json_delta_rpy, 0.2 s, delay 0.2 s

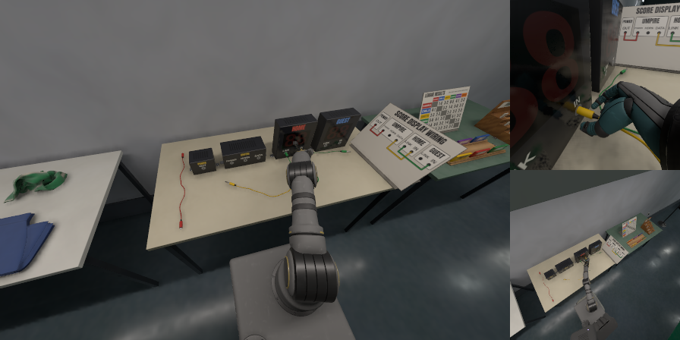R 676 -322 49, 70 5 -71, 6 -100 0, 18, tips 12 18 105, 13 61 105, 6 36 61. Base. Head -14 49. Camera 16 139 758, 64 -16 -76, -24 -97 0

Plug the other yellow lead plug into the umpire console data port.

{"arm": {"position": {"x": -9.6, "y": 1.7, "z": 13.6}}}
